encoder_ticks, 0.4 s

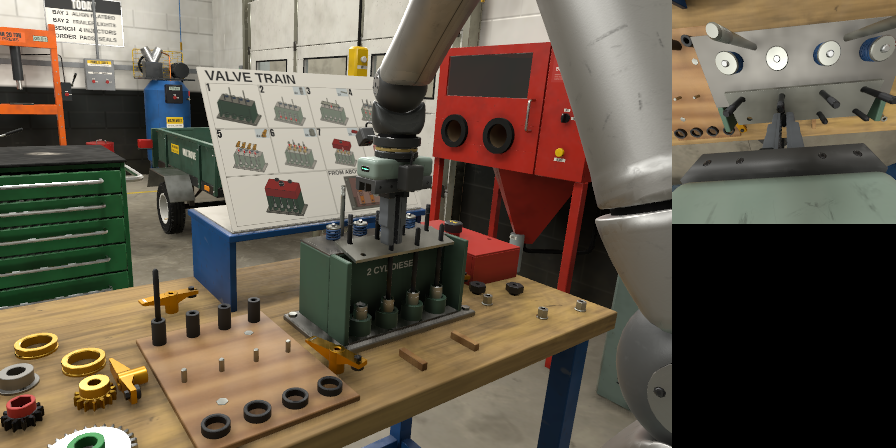R joints -6 21 -26 104 10 58 -24, 506 -120 154, -1 0 -100, 1 -100 0, 7. Torso joints 459. Base. Camera -55 367 366, 80 -54 -26, -55 -83 4
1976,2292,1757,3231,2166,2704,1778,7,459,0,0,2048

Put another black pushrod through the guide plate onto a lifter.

1975,2292,1757,3232,2166,2704,1783,20,458,0,0,2048
